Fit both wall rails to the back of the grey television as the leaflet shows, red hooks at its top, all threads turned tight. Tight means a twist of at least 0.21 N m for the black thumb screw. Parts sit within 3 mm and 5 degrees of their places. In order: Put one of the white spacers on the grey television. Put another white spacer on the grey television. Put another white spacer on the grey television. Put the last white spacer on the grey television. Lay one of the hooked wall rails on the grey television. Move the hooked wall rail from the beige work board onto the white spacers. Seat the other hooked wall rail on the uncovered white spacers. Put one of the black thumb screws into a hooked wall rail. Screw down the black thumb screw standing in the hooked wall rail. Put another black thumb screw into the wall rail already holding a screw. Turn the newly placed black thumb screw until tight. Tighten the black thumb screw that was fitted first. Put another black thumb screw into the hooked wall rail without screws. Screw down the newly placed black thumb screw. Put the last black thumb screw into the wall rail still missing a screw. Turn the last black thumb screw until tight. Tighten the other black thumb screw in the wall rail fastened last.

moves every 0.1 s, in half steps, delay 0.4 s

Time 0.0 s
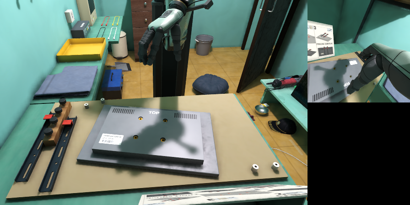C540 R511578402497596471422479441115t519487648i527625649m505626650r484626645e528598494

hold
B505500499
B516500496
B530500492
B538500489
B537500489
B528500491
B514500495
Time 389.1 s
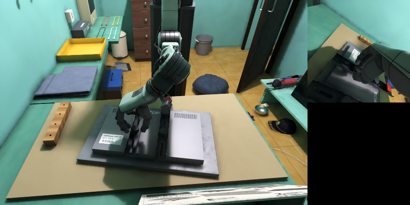C540 R485625365500600500401500514036t519529648i531583649m509584650r487548579e518584449

R500488500500472500500
R500482503500466500500
R500474506496464499500t501497500i500503500m499503500
R498464514489474498500t501494500i500506500m499506500
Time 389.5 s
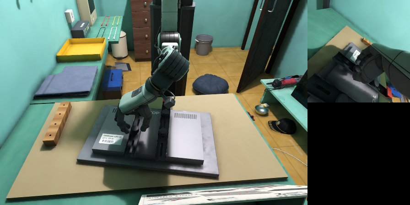C540 R485625365500600500400500502036t519529648i531583649m509584650r487548579e518586452

R496454523481488497500t500491500i500509500m500509500
R496446534474506496500t500489500i500510500m500510500
R497440543468518493500t500489500i500511500m500510500
R495436547466526493500t500492500m500507500
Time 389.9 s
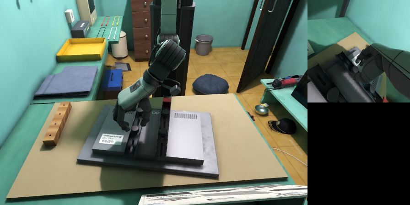C540 R485620366501600498403500477039t519527648i531585649m508586650r487548579e518590458

R495436547464530495500
R498436547464530498500
R500438545463528499500
R498444541467526500500
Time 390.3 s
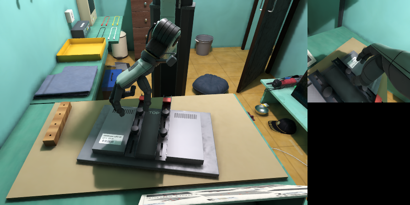C540 R484607373504597476401499483065t519514648i531598649m508598650r487548579e517595469

R499452534472524502500
R500466524480518501500
R499480516487512502500
R500490506
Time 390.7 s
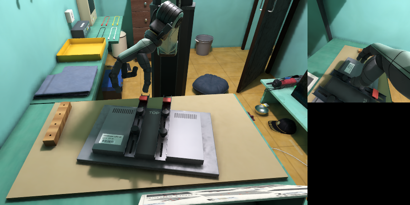C540 R483593382497587450400500504069t519512648i531600649m508600650r487548579e518599479

hold
R500500500
hold
hold
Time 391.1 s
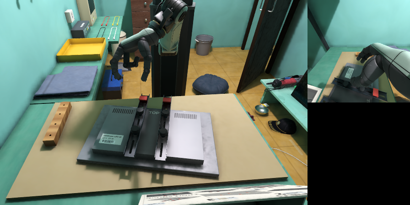C540 R482585386490579439401500516069t519512648i531600649m508600650r487548579e520600484

hold
hold
hold
hold
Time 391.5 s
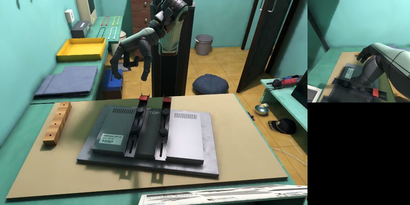C540 R483585386490579439401500516069t519512648i531600649m508600650r487548579e520600484

hold
hold
hold
hold
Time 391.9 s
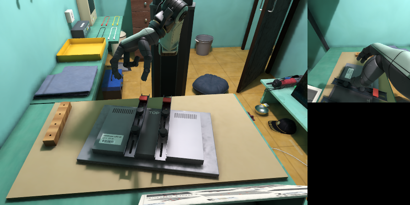C540 R483585386490579439401500516069t519512648i531600649m508600650r487548579e520600484

done
